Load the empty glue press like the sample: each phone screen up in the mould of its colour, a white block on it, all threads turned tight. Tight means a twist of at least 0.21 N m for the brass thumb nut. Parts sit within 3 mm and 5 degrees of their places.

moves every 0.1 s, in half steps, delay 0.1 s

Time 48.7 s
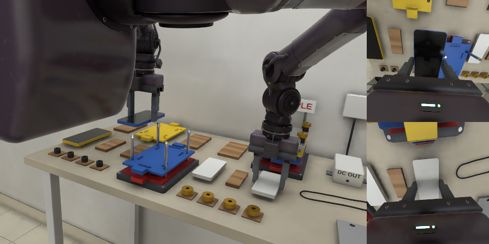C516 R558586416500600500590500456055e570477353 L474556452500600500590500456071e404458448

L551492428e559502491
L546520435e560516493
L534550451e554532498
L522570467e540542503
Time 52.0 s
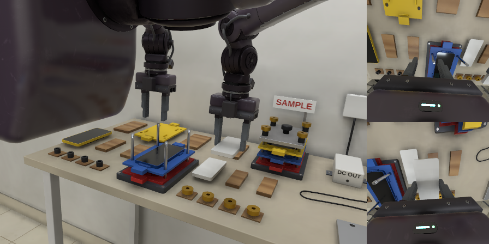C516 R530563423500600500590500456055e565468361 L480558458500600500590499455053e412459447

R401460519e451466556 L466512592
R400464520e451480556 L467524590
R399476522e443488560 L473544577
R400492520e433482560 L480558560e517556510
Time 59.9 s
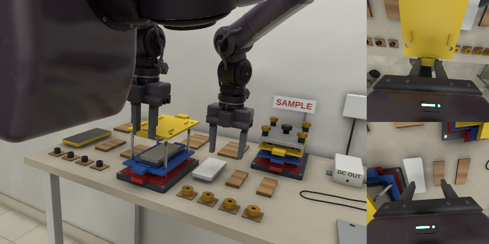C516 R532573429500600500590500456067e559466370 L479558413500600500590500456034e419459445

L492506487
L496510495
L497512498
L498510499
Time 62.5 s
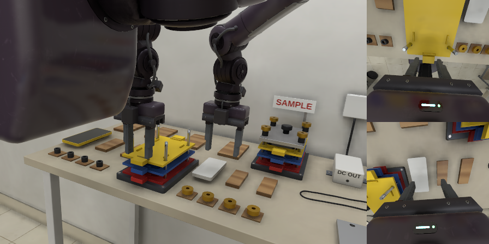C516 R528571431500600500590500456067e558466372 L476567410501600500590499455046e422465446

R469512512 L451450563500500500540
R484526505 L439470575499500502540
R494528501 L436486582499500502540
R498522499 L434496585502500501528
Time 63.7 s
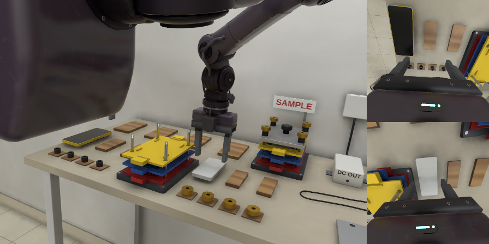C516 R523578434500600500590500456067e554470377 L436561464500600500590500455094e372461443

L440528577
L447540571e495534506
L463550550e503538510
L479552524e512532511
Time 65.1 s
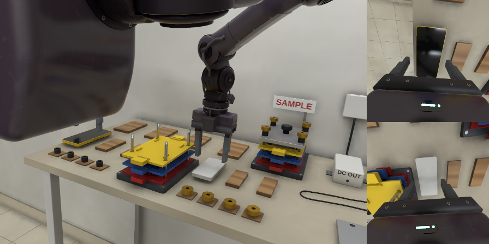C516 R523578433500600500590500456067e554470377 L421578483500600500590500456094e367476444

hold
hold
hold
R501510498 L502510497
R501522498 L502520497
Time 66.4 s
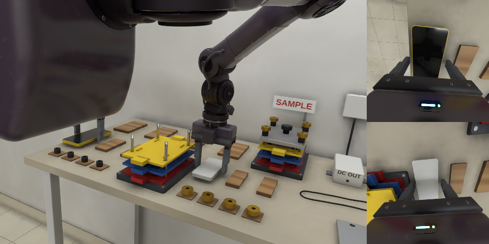C516 R523586434500600500590500456067e553475379 L422586483500600500590500456094e369479446

R501498498501500498460 L501498496500500500460
R501498498500500500460 L501498496502500501460
L501498498502500501460
L501498498500502500460
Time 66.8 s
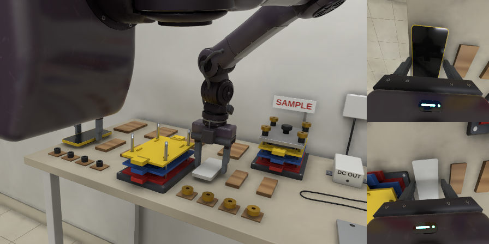C516 R523586434500600500590500456067e553475379 L422586483500600500590500456076e369479446

R501500496500500500460 L501498498500500500490
R501500496500500500490 L500498497500500500490
R501500496500500500490 L500498497500500500490
R500500497500500500490
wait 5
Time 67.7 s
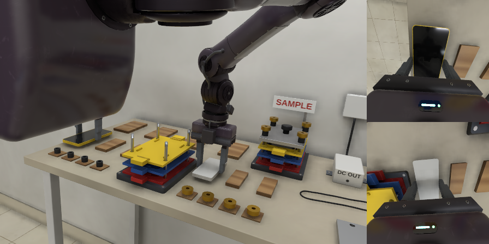C516 R523586433500600500590500456055e553475379 L422586483500600500590500456076e370479446

hold
R502480497 L502480497
R506460495 L504460495
R521452488e513468480 L515442486
R537460477e519472472 L532434471
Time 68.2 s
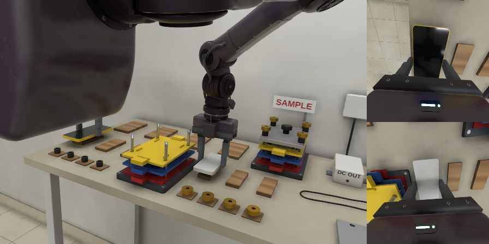C516 R524580433500600500590500456055e554472378 L423581483500600500590500456076e368477445

R541474475e518482473 L552438457e518474506
R536488482 L571448445e532476511
R520496490 L577458440e544482515
L578466439e552486517
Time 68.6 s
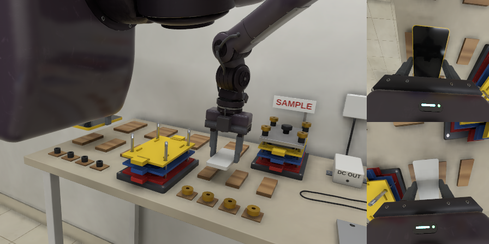C516 R532576429500600500590500456055e559467371 L435568473500600500590500456076e371472445

R500498497 L578466439e558484516
L579466437e560474513
L578466436e568466509
L578468436e572472507
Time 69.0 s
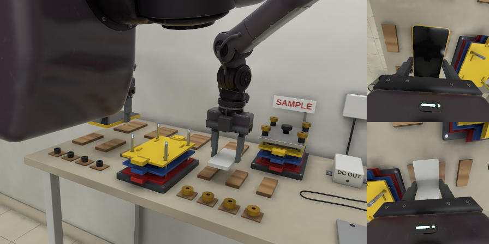C516 R532576429500600500590500456055e559467371 L453561459500600500590500456076e383468448

L579470437e576472502
L579474437e584468495
L579478437e583476492
L578488436e583494492
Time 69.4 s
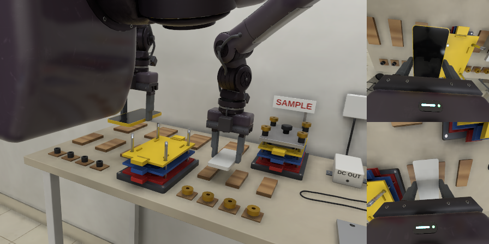C516 R532576429500600500590500456055e559467371 L471555446500600500590500456076e400461448

L575506439e583510492
L566526445e580520490
L545540463
L522546481
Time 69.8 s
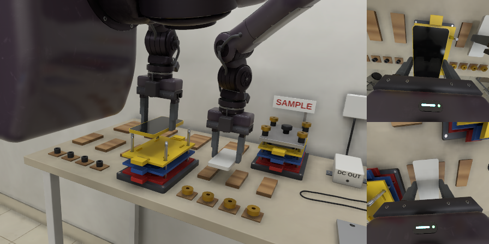C516 R532576429500600500590500456055e559467371 L487559433499600500590501456076e418461446

L505538494
L497526498
L497510498
hold
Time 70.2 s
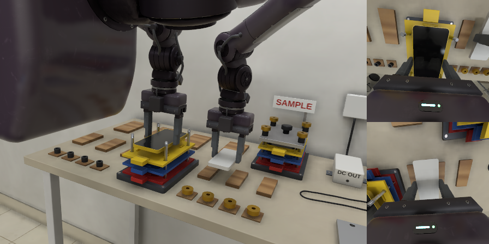C516 R532576429500600500590500456055e559467371 L489567432500600500590500456076e423467446

L498498499
hold
L497498500
hold
R496498499 L494498501
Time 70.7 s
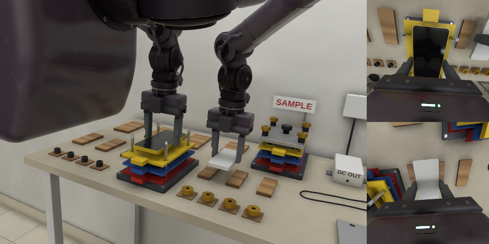C516 R532576429500600500590500456055e559467371 L489567432500600500590500456076e423467446

L494498501
L494498501
R497498500
hold
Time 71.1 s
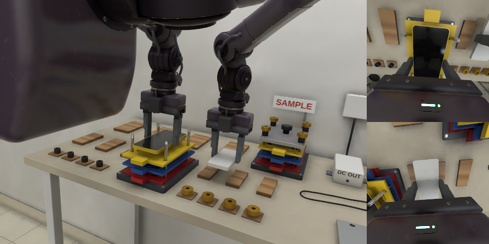C516 R532576429500600500590500456055e559467371 L488567432500600500590500456076e423467446

hold
L498508499
L498518499
L497518498
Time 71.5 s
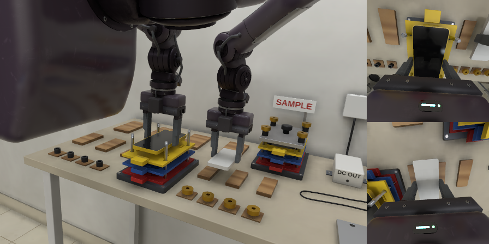C516 R532576429500600500590500456055e559467371 L488568432500600500590500456076e423468447

L498514496500500500511
L500508497
hold
hold
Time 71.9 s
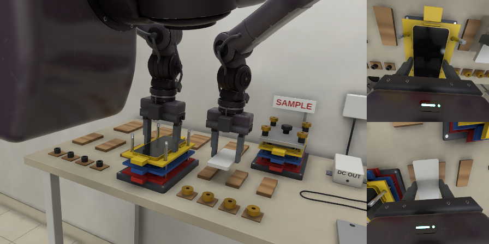C516 R532576429500600500590500456055e559467371 L488572432500600500590500456076e424470447

hold
hold
hold
hold
hold
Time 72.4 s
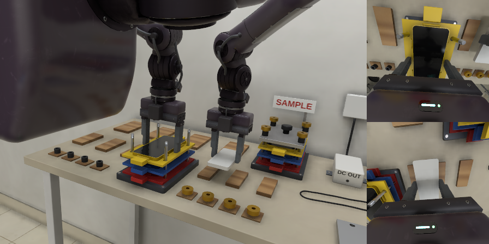C516 R532576429500600500590500456055e559467371 L488572432500600500590500456087e424470447

hold
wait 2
R494478498 L495480496
R488456499 L488462499501500498460
R471438498 L463460503501500498460
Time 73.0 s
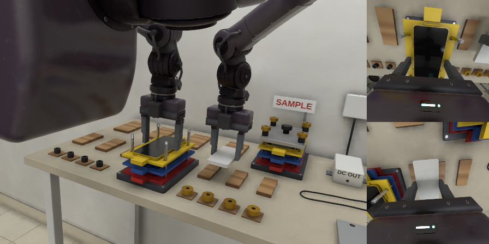C516 R531573430500600500590500456055e559466371 L488569432500600500590500456087e423469447

R450430500 L435466504500500500460
R425436504 L414480508498500499460e426482509
R408450506 L402498511500500500469
R400464508 L399508512
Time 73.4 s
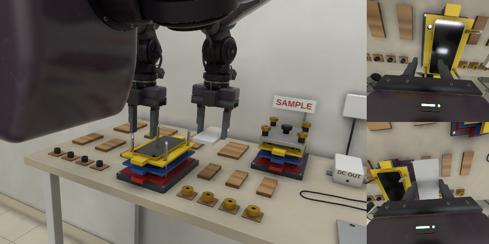C516 R519559430500600500590500456055e556460371 L473563434501600500590500456047e410464449

R398478506e450492547 L400510510
R399494505e446498549 L401512509
R405508504e447510548 L401514509
R432528501e457522541 L407524508
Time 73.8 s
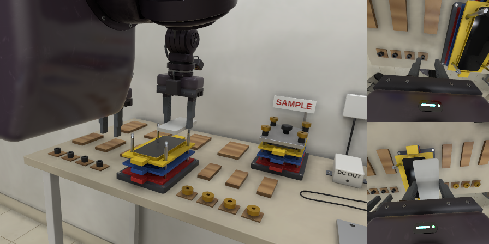C516 R496556432501600500590499456055e545458381 L451566436501600501590500456036e388464449

R463542500 L418534506499500502500
R486538499 L445540504
R498526499 L470542500e475540496
R504512498 L488536499e489536502
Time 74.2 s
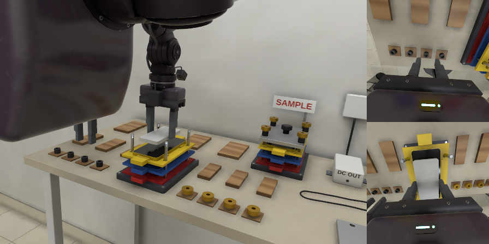C516 R488564432500600500590500456055e539463388 L435574438500600500590500456036e371469445

R502502497 L496528499
L498514499
hold
L502498497
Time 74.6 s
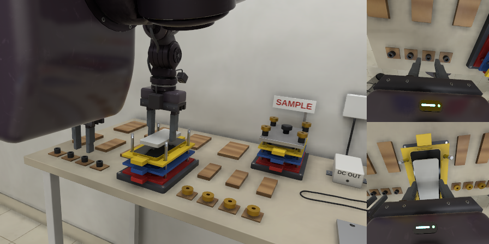C516 R489565432500600500590500456055e539464388 L434579438500600500590500456036e370475445

hold
hold
hold
R502500497 L502498497
R504500495 L504498498
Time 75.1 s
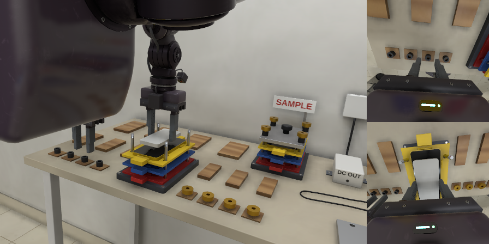C516 R489565432500600500590500456055e539464388 L434579438500600500590500456036e370475445

hold
L502498497
hold
hold
R501508498 L500510497
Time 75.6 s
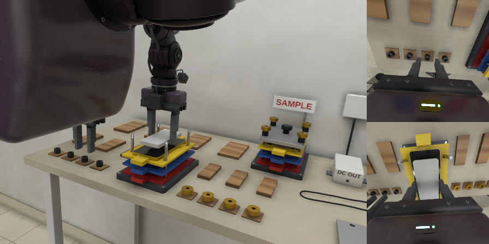C516 R489565432500600500590500456055e539464388 L435579438500600500590500456036e371475446

R501518498 L499520494e505520504
R500520497 L501524496e500528503
R500514497 L500524497e499526502
R502506497 L500522497e505518504
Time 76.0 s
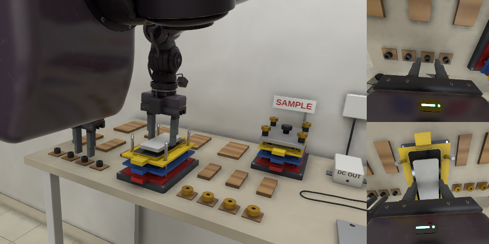C516 R489568432500600500590500456055e539466388 L435583438500600500590500456036e371478446

L501518498e509510504
R500500497 L501510498
hold
hold
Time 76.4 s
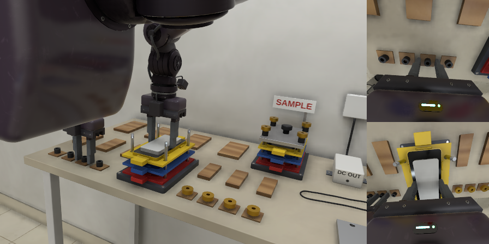C516 R489569432500600500590500456055e539466389 L435587438500600500590500456036e371481446

R500500497500500500512 L500498497500500500464
hold
hold
hold
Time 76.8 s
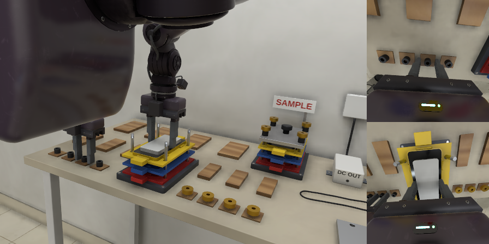C516 R489569432501600500590500456060e539466389 L435587438500600500590500456034e371481446

R502498497
hold
hold
hold
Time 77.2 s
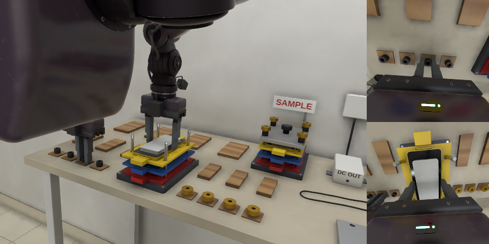C516 R489570432500600500590500456067e539466389 L435587438500600500590500456017e371481446

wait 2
R504480495500502500500
R513464490500504500481
R536466475500514500500
R561476458500524500500
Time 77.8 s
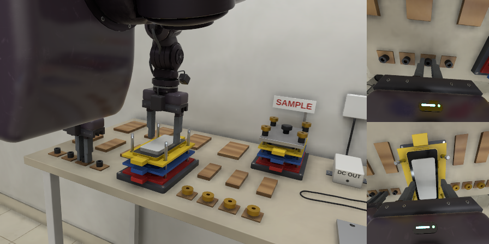C516 R491565431500600500588500453067e540464387 L434587438500600500590500456017e371481446

R578488449502530501500e567492440
R587498443500532500500e567496433 L502498497
R590504440500534500500e565504426
R589504441500534500500e557506423
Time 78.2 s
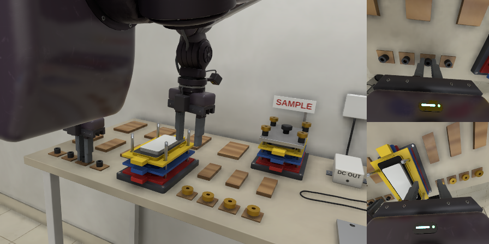C516 R509563420500600500575500434048e555462374 L435587438500600500590500456017e371481446

R589504441500534500500
R587504440500534500500
R588504439498534499500
R590504440498534499500
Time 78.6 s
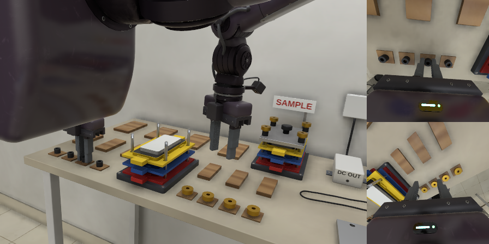C516 R529564407500600501555501416048e568464354 L435587438500600500590500456017e371481446

R589502441500534500500
R589502441500534500500e518516406
R589504441498534499500e509518417
R587504443498536499500e504524421
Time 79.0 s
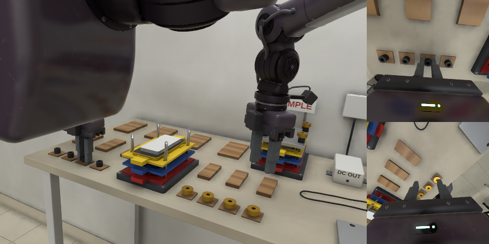C516 R549565394500600501531501405048e574469332 L435587438500600500590500456017e371481446

R587504443500536500500e499526422
R589502441500534500500
R589502441498534499500
R586504442498534499500
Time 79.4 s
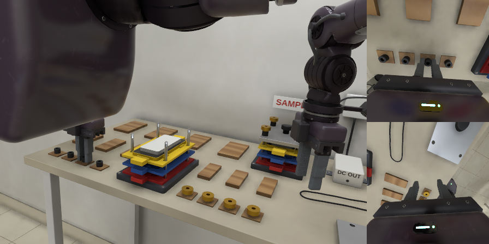C516 R569566381499600500504500400048e574475312 L435587438500600500590500456017e371481446

R587504443501534498500
R587504443501534498500
R586506442498534499500
R581510445498532499500
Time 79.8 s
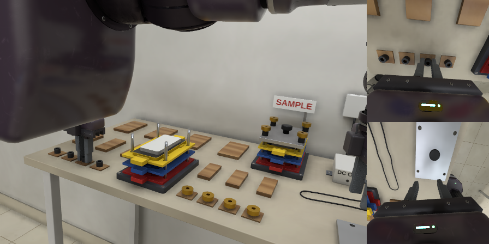C516 R589567368499600501477500403048e570482300 L435587438500600500590500456017e371481446

R561522458498524499500
R540532473500516497500
R520532487
R504528495
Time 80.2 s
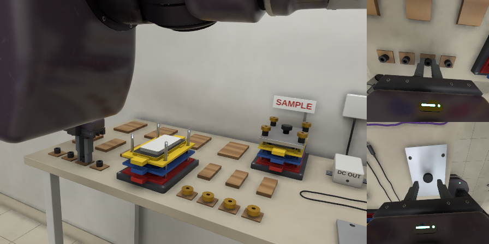C516 R601573360500600500461500408048e569484297 L435587438499600500590501456017e371481446

R497514500500500500500
hold
hold
hold
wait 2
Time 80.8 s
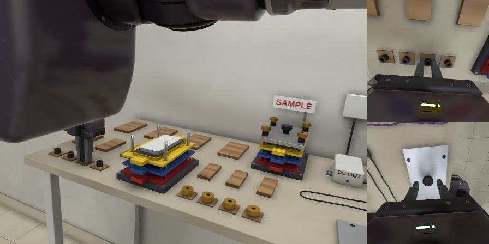C516 R601576360500600500461500408048e570484298 L435587438500600500590501456017e371481446

R494498501
hold
hold
hold
R496512499
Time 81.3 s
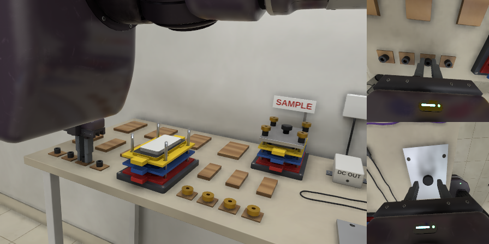C516 R601576361500600500461500408048e570484298 L435587438500600500590500456017e371481446

R493528500
R493532500
R496528499
R498516499
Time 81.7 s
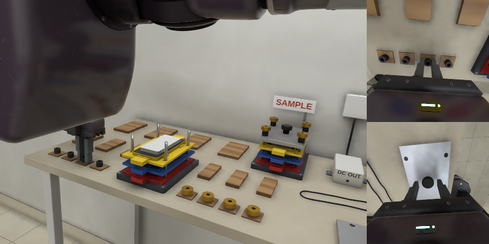C516 R600582361500600500461500408048e570484300 L435587438499600500590501456017e371481446

hold
hold
R497498498501500498460
R498498499500500500460
